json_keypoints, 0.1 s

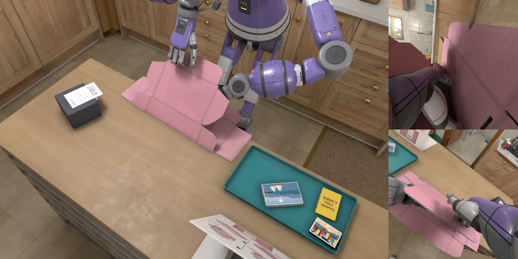R 389 -16 187, -33 0 -94, 94 -1 -33, 0, tips 64 95 79, 23 81 105, 5 85 111, -13 79 106. L 514 65 13, 72 -5 -69, 3 100 -4, 96, tips 13 9 123, 22 -109 123, 4 -106 126, -12 -107 122. Base. Camera 1086 476 864, -51 -35 -79, -56 83 0
{"right": {"points": [428.5, -16.2, 300.7, 379.4, -16.3, 190.8, 398.3, -16.5, 184.2], "thumb": [63.9, 95.5, 79.4], "index": [23.0, 80.8, 105.1], "middle": [4.8, 84.6, 111.5], "ring": [-13.2, 78.5, 106.1]}, "left": {"points": [427.9, 71.4, 96.4, 516.0, 122.8, 10.6, 512.0, 7.0, 15.4], "thumb": [13.5, 9.1, 122.5], "index": [21.6, -108.6, 123.0], "middle": [4.2, -105.8, 125.6], "ring": [-12.4, -107.0, 121.5]}, "base": [0.0, 0.0, 0.000]}

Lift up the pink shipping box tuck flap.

{"right": {"points": [447.8, -21.4, 331.5, 398.1, -21.1, 221.8, 417.0, -21.1, 215.1], "thumb": [64.2, 95.8, 80.0], "index": [22.3, 80.3, 104.8], "middle": [4.8, 83.2, 111.7], "ring": [-13.2, 78.7, 106.1]}, "left": {"points": [430.0, 71.3, 93.0, 516.3, 124.7, 6.6, 513.1, 8.8, 9.7], "thumb": [18.5, 8.5, 122.7], "index": [25.4, -109.9, 122.3], "middle": [4.3, -106.0, 125.6], "ring": [-12.5, -106.9, 121.5]}}
